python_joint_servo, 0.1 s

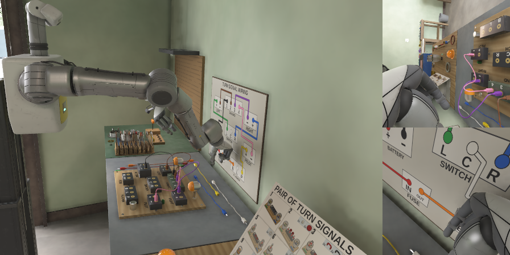R joints 88 31 -127 70 54 -2 93, 793 -52 138, -9 28 -96, 95 32 0, 21, tips 14 25 134, 16 77 135, 7 47 80, -11 43 72. L joints 47 58 -54 124 80 -39 -69, 598 82 260, 62 -34 -71, 48 88 -1, 21, tips 14 -24 134, 17 -77 135, 7 -47 80, -11 -44 71. Torso joints 885. Base. Camera 280 -1317 680, 28 92 -27, 96 -28 3
right.servo_j([1.532, 0.534, -2.214, 1.220, 0.942, -0.037, 1.624])
right.gripper.move(0.021)
right.move_thumb(0.014, 0.025, 0.134)
right.move_index(0.016, 0.077, 0.135)
right.move_middle(0.007, 0.047, 0.080)
right.move_ring(-0.011, 0.043, 0.072)
left.servo_j([0.826, 1.016, -0.940, 2.158, 1.401, -0.676, -1.198])
left.gripper.move(0.021)
left.move_thumb(0.014, -0.024, 0.134)
left.move_index(0.017, -0.077, 0.135)
left.move_middle(0.007, -0.047, 0.080)
left.move_ring(-0.011, -0.044, 0.071)
torso.move(0.885)
base.move(0.000, 0.000, 0.000)

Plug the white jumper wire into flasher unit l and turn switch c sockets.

right.servo_j([1.342, 0.542, -1.975, 1.142, 0.843, -0.135, 1.655])
right.gripper.move(0.015)
right.move_thumb(0.015, 0.028, 0.134)
right.move_index(0.016, 0.073, 0.135)
left.servo_j([0.854, 1.043, -0.923, 2.138, 1.525, -0.698, -1.297])
left.move_index(0.016, -0.076, 0.135)
